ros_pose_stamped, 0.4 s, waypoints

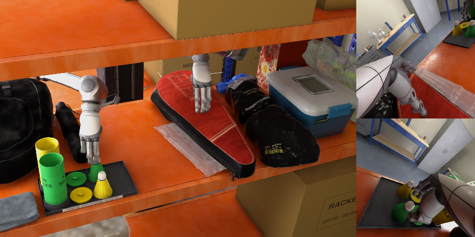R 702 -493 102, 6 -3 -100, 86 -50 7, 45, tips 14 20 134, 26 81 135, 7 81 135, -11 44 71. L 679 -63 187, 0 0 -100, -92 40 0, 104, tips 9 10 133, 25 -112 135, 6 -113 135, -11 -113 131. Base. Camera 1847 -938 1064, -69 47 -55, 53 84 5
right_pose: {position: {x: 0.7018, y: -0.4931, z: 0.1021}, orientation: {x: 0.867, y: 0.497, z: 0.018, w: 0.030}}
right_gripper: {position: 0.0451}
right_thumb: {thumb_x: 0.0135, thumb_y: 0.0198, thumb_z: 0.1338}
right_index: {index_x: 0.0257, index_y: 0.0813, index_z: 0.1354}
right_middle: {middle_x: 0.0065, middle_y: 0.0810, middle_z: 0.1353}
right_ring: {ring_x: -0.0106, ring_y: 0.0437, ring_z: 0.0712}
left_pose: {position: {x: 0.6793, y: -0.0633, z: 0.1867}, orientation: {x: 0.547, y: -0.837, z: 0.000, w: 0.001}}
left_gripper: {position: 0.1037}
left_thumb: {thumb_x: 0.0088, thumb_y: 0.0100, thumb_z: 0.1331}
left_index: {index_x: 0.0249, index_y: -0.1124, index_z: 0.1349}
left_middle: {middle_x: 0.0065, middle_y: -0.1126, middle_z: 0.1353}
left_ring: {ring_x: -0.0114, ring_y: -0.1132, ring_z: 0.1313}
base: {forward: 0.0000, left: 0.0000, turn_left: 0.000}

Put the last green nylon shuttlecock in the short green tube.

right_pose: {position: {x: 0.7029, y: -0.4941, z: 0.0779}, orientation: {x: 0.867, y: 0.497, z: 0.018, w: 0.029}}
right_gripper: {position: 0.0329}
right_thumb: {thumb_x: 0.0139, thumb_y: 0.0250, thumb_z: 0.1337}
right_index: {index_x: 0.0257, index_y: 0.0732, index_z: 0.1354}
right_middle: {middle_x: 0.0065, middle_y: 0.0730, middle_z: 0.1353}
right_ring: {ring_x: -0.0106, ring_y: 0.0437, ring_z: 0.0713}
left_pose: {position: {x: 0.6797, y: -0.0634, z: 0.1865}, orientation: {x: 0.547, y: -0.837, z: -0.001, w: 0.002}}
left_thumb: {thumb_x: 0.0088, thumb_y: 0.0099, thumb_z: 0.1331}
left_ring: {ring_x: -0.0114, ring_y: -0.1133, ring_z: 0.1313}
base: {forward: -0.0002, left: 0.0000, turn_left: 0.000}
